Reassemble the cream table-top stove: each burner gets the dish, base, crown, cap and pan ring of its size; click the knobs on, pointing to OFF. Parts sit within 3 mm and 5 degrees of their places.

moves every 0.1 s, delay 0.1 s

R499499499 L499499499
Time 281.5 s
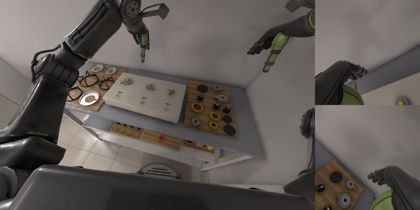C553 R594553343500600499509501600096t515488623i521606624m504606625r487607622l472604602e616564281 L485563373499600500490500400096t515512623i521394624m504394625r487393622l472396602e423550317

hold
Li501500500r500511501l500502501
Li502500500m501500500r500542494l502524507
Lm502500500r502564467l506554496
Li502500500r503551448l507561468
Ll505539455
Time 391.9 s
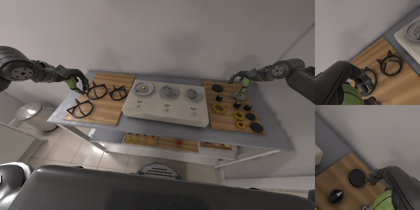C553 R617606362499600500493500600081t515498624i523595626m507595625r490540566l479539559e629554263 L416586335499600500491500400013t515467624i524439625m506439625r490460566l479461559e368547250

R553512505501511499500
R541511504500509500500
R527507502500506500500
R513503501501503499500
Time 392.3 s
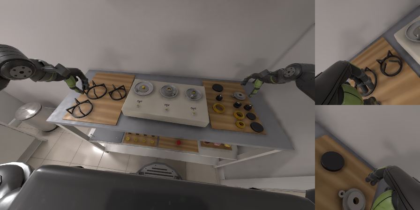C553 R637611364499600500508500600081t515498624i523595626m507595625r490540566l479539559e628557265 L416586335499600500491500400013t515467624i524439625m506439625r490460566l479461559e368548250

R504500499
hold
hold
hold
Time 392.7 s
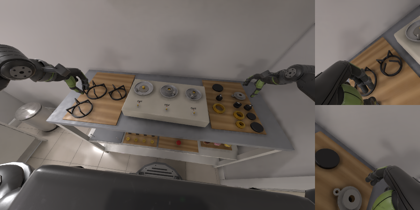C553 R639612365500600501509499600081t515498624i523595626m507595625r490540566l479539559e628557265 L416586335499600500491500400013t515467624i524439625m506439625r490460566l479461559e368548250

hold
hold
R499498500
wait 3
R497509501e497500504 Le500494499
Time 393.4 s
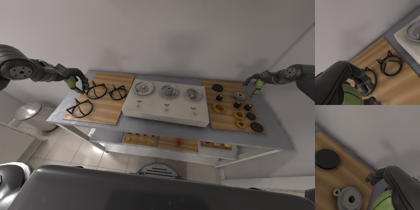C553 R639612365500600501509499600081t515498624i523595626m507595625r490540566l479539559e628557266 L416586335499600500491500400013t515467624i524439625m506439625r490460566l479461559e368548250

R494519503
R494524503
R496525501
R498519500
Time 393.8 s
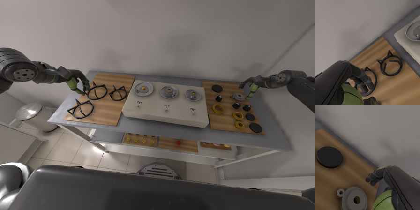C553 R637621366500600501509499600081t515498624i523595626m507595625r490540566l479539559e626561267 L416588335499600500491500400013t515467624i524439625m506439625r490460566l479461559e368548250

R500516499
R500513499
R499510499t500506500i500495500m500494500
R500505500t500512500i500489500m500488500
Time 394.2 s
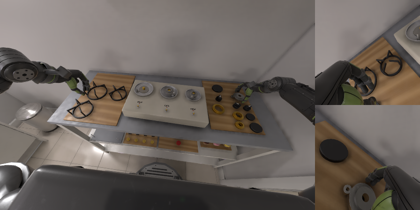C553 R637629366500600501509499600081t515498624i523595626m507595625r490540566l479539559e625564269 L416588335499600500491500400013t515467624i524439625m506439625r490460566l479461559e368548250

R500502499t500512500i500489500m500488500
Rt500502500i500501500m500499500
Rt500509500i500500501m500498499r500500498l500500499
Rt501518499i500495500m500494499r500500497l501500497
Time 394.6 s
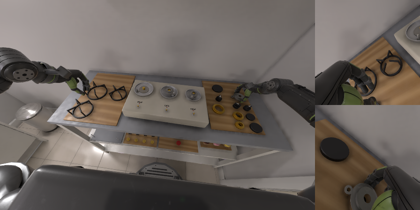C553 R637630366500600501509499600066t515506624i523587626m506587625r490540566l479539559e625565269 L416588335500600500491500400013t515467624i524439625m506439625r490460566l479461559e368548250

Rt501522499i499491500m500490499
Rr500500497l501501497
Rt501524497i499488499m500486498r500500497l501500498
R500499500500500500500l500500498
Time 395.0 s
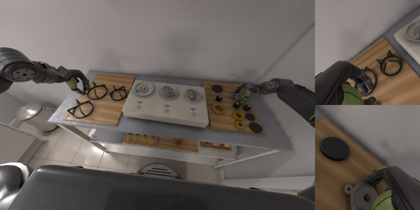C553 R637630366500600501509499600064t515508625i523587626m506587625r491540563l479539556e625565269 L416588335500600500491500400013t515467624i524439625m506439625r490460566l479461559e368548250

R500493500r499500497l500500498 L500499499
R498483499l500500498
R487469499501499500500
R473460498500497500500r500501498l500501498
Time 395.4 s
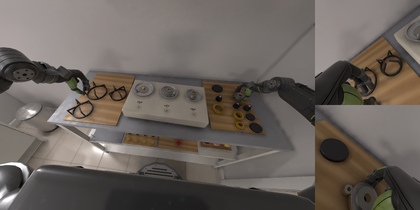C553 R636628366500600500509500600063t515508624i524586626m507586625r490540559l479540554e625564268 L415588335499600500491500400013t515467624i524439625m506439625r490460566l479461559e368548249

R457462498500495500500e505483495
R447468499500495500500e502485500 Le500500501
R441473499500494500500r500501499l500501499
R440474500500494500500
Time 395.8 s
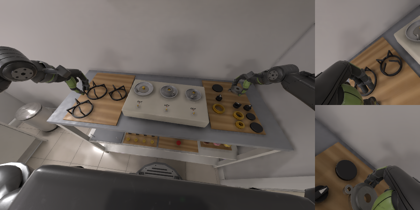C553 R620612366500600501503499600063t515508624i524586626m507586625r490541557l479541552e628557266 L415587335499600500491500400013t515467624i524439625m506439625r490460566l479461559e368548250

R440479499499495500500
R439480499500495501500r500501499
R439481499500494501500e489494520
R438482499500494500500e487492522
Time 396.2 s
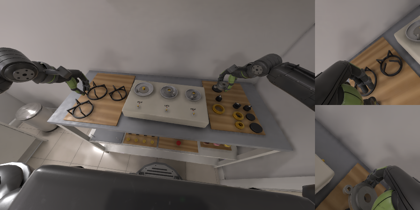C553 R594604366500600501495499600063t515508624i524586626m507586625r490542557l478541551e625555271 L416588335499600500491500400013t515467624i524439625m506439625r490460566l479461559e368548250

R438484499500494500500e483494526
R439486498499495501500e480494528
R439487499500495501500
R438488499500494500500
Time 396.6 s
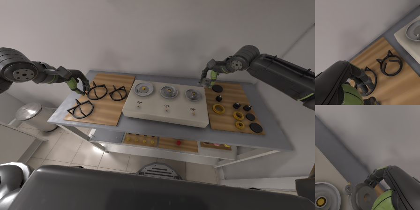C553 R567597366500600501487499599063t515508624i524586626m507586625r490542556l478541551e618552281 L416587335500600500491500400013t515467624i524439625m506439625r490460566l479461559e368548250

R438489499500494500500
R438491499500494500500e467495530
R438494499500495501500e463495529
R437495499500495501500e459496528
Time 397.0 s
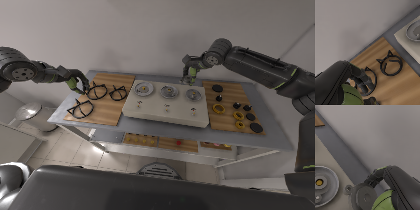C553 R540593366500600500479500598063t515508624i524586626m507586625r490542556l478541551e606550294 L416587335500600500491500400013t515467624i524439625m506439625r490460566l479461559e368548250

R438498498500494500500e456498526
R438500498501494500500e455500523
R439503499501495501500e452501520
R440507499500495501500e451503517
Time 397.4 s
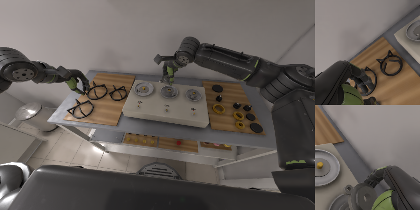C553 R513593366500600500471500596063t515508624i524586626m507586625r490542556l478541551e588549305 L416588335500600500491500400013t515467624i524439625m506439625r490460566l479461559e369548249

R443510499500495500500e450506513
R449512498501495500500e455506509
R463510498501496501500
R478506499
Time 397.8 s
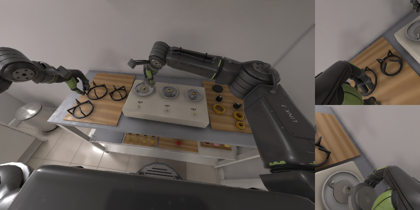C553 R488597366500600500464500593063t515508624i524586626m507586625r490542556l478541551e567551310 L416587335500600500491500400013t515467624i524439625m506439625r490460566l479461559e369548249

R492502499
hold
R502499499
hold
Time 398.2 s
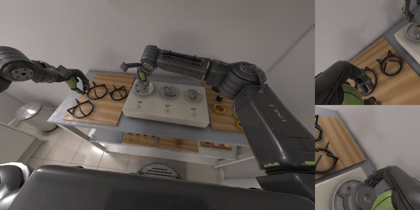C553 R482599366500600501462499593063t515508624i524586626m507586625r490542556l478541551e562552311 L416587335500600500491500400013t515467624i524439625m506439625r490460566l479461559e369548250

hold
hold
hold
R502498498
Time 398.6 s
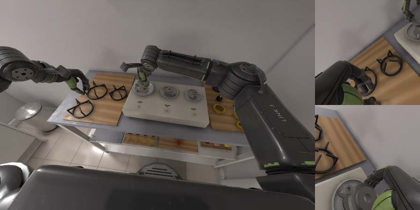C553 R482599366499600501462499593063t515508624i524586626m507586625r490542556l478541551e562552311 L416587335500600500491500400013t515467624i524439625m506439625r490460566l479461559e369548250

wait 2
Rt502524497r499501499
hold
R500504501500499500500
R498514505
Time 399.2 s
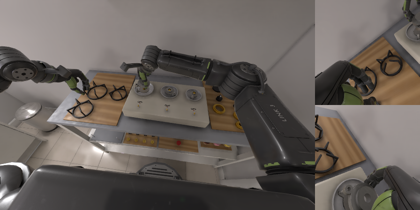C553 R482599366499600501462499593063t515508624i524586626m507586625r490543556l478542551e563552311 L416587335500600500491500400013t515467624i524439625m506439625r490460566l479461559e369548250

R498519505500499500500
R499516502
R501512500
R501509499
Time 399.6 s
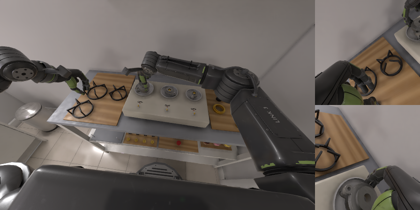C553 R481606368500600500461500592063t516508624i524586626m507586625r489543556l478542551e561556311 L416587335500600500491500400013t515467624i524439625m506439625r490460566l479461559e369548250

R501508498
R501507498
R501504499
R501501499
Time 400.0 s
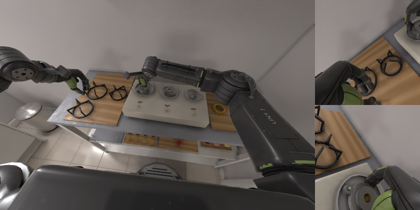C553 R481611368500600500461500592063t516508624i524586626m507586625r489543556l478542551e560559310 L416587335500600500491500400013t515467624i524439625m506439625r490460566l479461559e369548250

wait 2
Rt501512500i499495500m500494500
R501498499t500499500i500499500m500499500
Rt500498500i500502500m500502500
Rt500496500i500504500m500504500
Rt500494500i500507500m500507500r500499502l500499502
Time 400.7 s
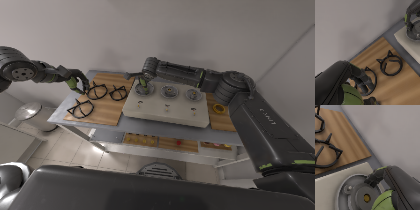C553 R481611368500600500461499592067t516506624i524587626m507587625r489543556l478542551e560559310 L416587335500600500491500400013t515467624i524439625m506439625r490460566l479461559e369548250

Rt500494500i500505500m500505500r501497503l500499504
R501497499t499500500i500501500m499500500r501497510l501498508
R501490499t500509500i500496500m500495500r500499508
R503481498t499504500i500497500r500500506
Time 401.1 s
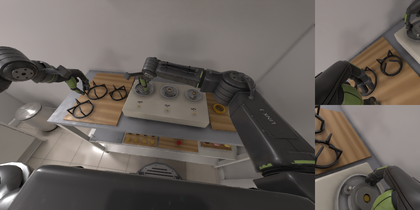C553 R481611368500600500461499592078t516500624i524593626m506593625r490540560l478540555e560559310 L416587335500600500491500400013t515467624i524439625m506439625r490460566l479461559e369548250

R510468496t500503500i500496500e509480501
R521461493t500507500i500496500m500495500r500500499l500500499
R540468488t500500499i500498500m500499500r500500501l500499500
R556481484500499500500t500499500r500500501
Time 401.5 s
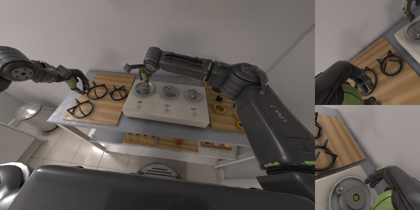C553 R485599367500600501461499592066t515507625i524588626m507587625r490540566l479539559e566552310 L416587335500600500491500400013t515467624i524439625m506439625r490460566l479461559e369548250

R563490482m500502500r500500501l500500501
R564495481e558497478
R564498480
R564499480
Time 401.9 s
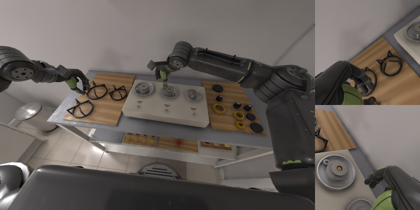C553 R510594360499600501460499592066t515506625i524587626m506588625r490540566l478539560e590550304 L416587335500600500491500400013t515467624i524439625m506439625r490460566l479461559e369548250

R563503480499499499500
R564503481
R564505481e543500456
R564506481
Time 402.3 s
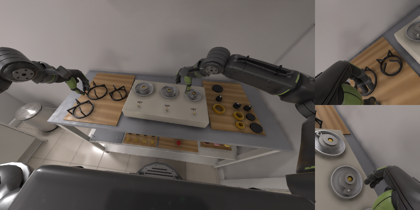C553 R537595352500600501460499591066t515506625i524587626m506588625r490540566l478539560e612552288 L416587335500600500491500400013t515467624i524439625m506439625r490460566l479461559e369548250

R564506481
R563508481
R562509482
R562510482
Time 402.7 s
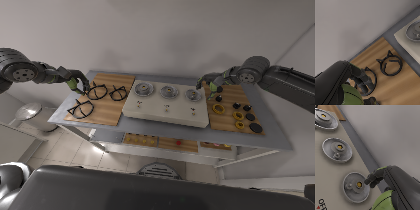C553 R564598344500600501460499591066t515506625i524587626m506588625r490540566l478539560e628553267 L416588335500600500491500400013t515467624i524439625m506439625r490460566l479461559e368548250

R562512482
R561514482500499500500
R562516482
R560517482
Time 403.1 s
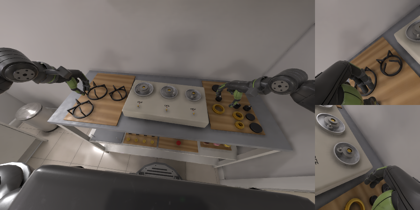C553 R591604337500600501459499591066t515506625i524587626m506588625r490540566l478539560e634553247 L416588335500600500491500400013t515467624i524439625m506439625r490460566l479461559e368548250

R556518483
R550518485
R537515489
R523510493
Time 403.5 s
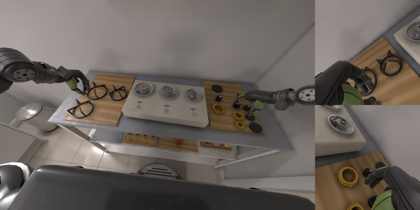C553 R615612330499600501459499591066t515506625i524587626m506588625r490540566l478539560e636552235 L416588335500600500491500400013t515467624i524439625m506439625r490460566l479461559e368548250

R510504497
hold
hold
hold
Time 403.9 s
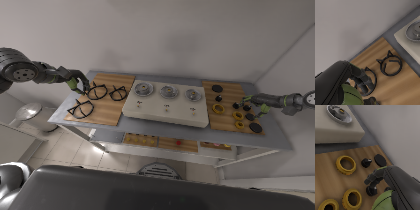C553 R622615328500600501459499591066t515506625i524587626m506588625r490540566l478539560e636552234 L416588335499600500491500400013t515467624i524439625m506439625r490460566l479461559e368548250

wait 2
R498499500
hold
R499499500
hold
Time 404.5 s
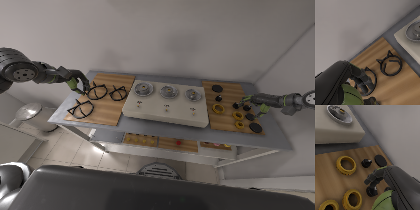C553 R621615329500600501459499591066t515506625i524587626m506588625r490540566l478539560e636552234 L415588335499600500491500400013t515467624i524439625m506439625r490460566l479461559e368548250

hold
R498510502
R496520504
R496524504
R498523502
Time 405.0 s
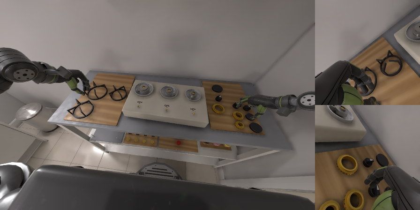C553 R620619330500600501459499591066t515506625i524587626m506588625r490540566l478539560e636553236 L416588335499600500491500400013t515467624i524439625m506439625r490460566l479461559e368548250

R499520501
R499515500500500500500
R499511499
R500509499t500506500i500495500m500494500
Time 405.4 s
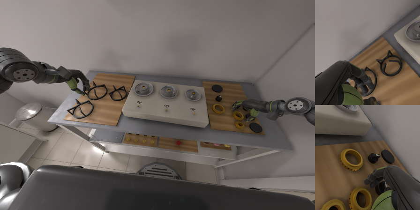C553 R620628331500600500459500591066t515506625i524587626m506588625r490540566l478539560e635556239 L416588335499600500491500400013t515467624i524439625m506439625r490460566l479461559e368548250

R500505499t500512500i500489500m500488500
R500502499i500489500m500488500
Rt500504500i500500499m500499500
Rt501509499i500500499m500500499r500500498l501500498
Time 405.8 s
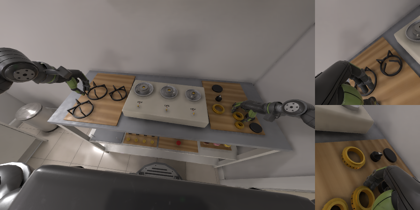C553 R620630331500600500459500591052t515512625i524579626m506579625r490540566l478539560e635556239 L416588335500600500491500400013t515467624i524439625m506439625r490460566l479461559e368548250

Rt501515498i499497499m500497499r500500497
Rt501516498i499494500m500494499r500500497l501500497
R499501500t501518497i499490499m500490498r500500497
Rr500500497l501500497
R499500500r500500497
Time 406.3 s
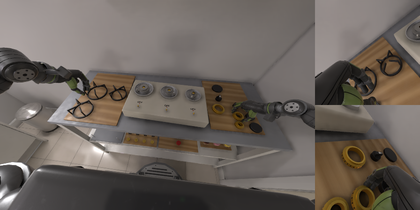C553 R620630331500600500459500591050t515515624i523580625m507579625r490540563l479539557e635556240 L416588335500600500491500400013t515467624i524439625m506439625r490460566l479461559e368548250

R499492500r500500497l500500498
R498481500r500500497l500500498
R491465502
R480454505500501500500r500501498l500501498
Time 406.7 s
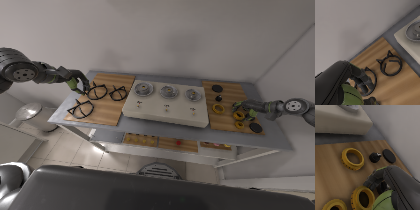C553 R620627330500600500459500591049t515515624i524579625m507578625r491540559l479539554e635556238 L415588335499600500491500400013t515467624i524439625m506439625r490460566l479461559e368548250

R464455511500502500500e500493507 Le500501500
R450462515500503500500e499495519
R443467518500503500500r499501499l500501499
R441471518500503500500
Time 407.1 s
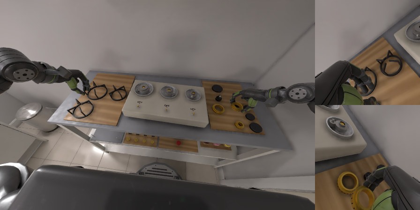C553 R605610335500600500461500592049t515515624i524579625m507578625r491541558l479540552e635553241 L415587335499600500491500400013t515467624i524439625m506439625r490460566l479461559e368548250

R439474519500503500500
R439477519500503500500r500501499l500501499
R438480519500503500500e483494550
R438483519500503501500
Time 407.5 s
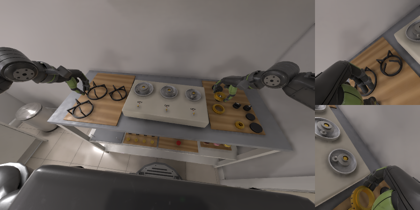C553 R579599343500600500465500594049t515515624i524579625m507578625r490541557l478541551e631553258 L416587335499600500491500400013t515467624i524439625m506439625r490460566l479461559e368548250

R437486519500503501500
R437490519500503500500
R437496519501503500500
R437502519501503500500e456498547
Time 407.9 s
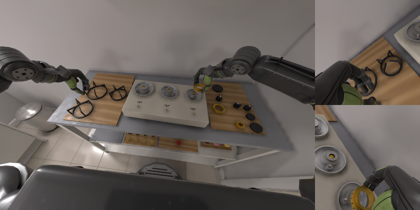C553 R552593352500600499469500595049t515515624i524579625m507578625r490542556l478542551e619550281 L416587335500600500491500400013t515467624i524439625m506439625r490460566l479461559e368548250

R440509517500503500500e454500541
R447513516500503501500e456503534
R463514511e469508521
R479510506501501500500
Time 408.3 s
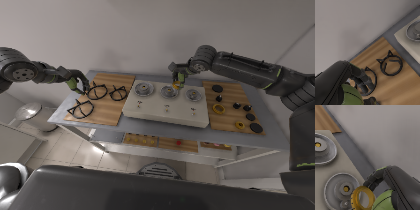C553 R526597360500600499474501596049t515515624i524579625m507578625r490542556l478542551e600550298 L416588335500600500491500400013t515467624i524439625m506439625r490460566l479461559e369548249

R492505501501501500500
hold
hold
hold
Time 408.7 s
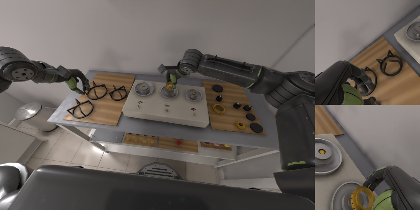C553 R520600362500600500475500597049t515515624i524579625m507578625r490542556l478542551e595552301 L416587335500600500491500400013t515467624i524439625m506439625r490460566l479461559e369548250

hold
hold
R502498499
hold
hold
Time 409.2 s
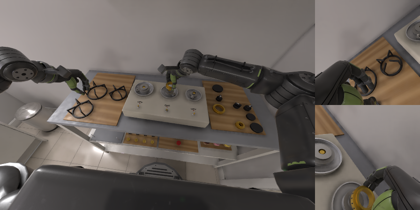C553 R520600362500600500475500597049t515515624i524579625m507578625r490542556l478542551e595552301 L416587335500600500491500400013t515467624i524439625m506439625r490460566l479461559e369548250

hold
R499509499
R497520499
R498521499
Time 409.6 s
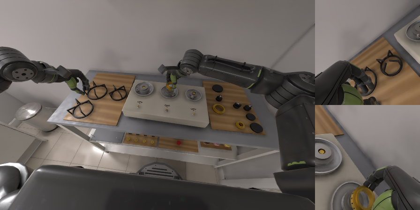C553 R520601362500600500475500597049t515515624i524579625m507578625r490542556l478542551e595553301 L416587335500600500491500400013t515467624i524439625m506439625r490460566l479461559e369548250

R500515499
R501507499
hold
Rt500518498m499492499r500501500
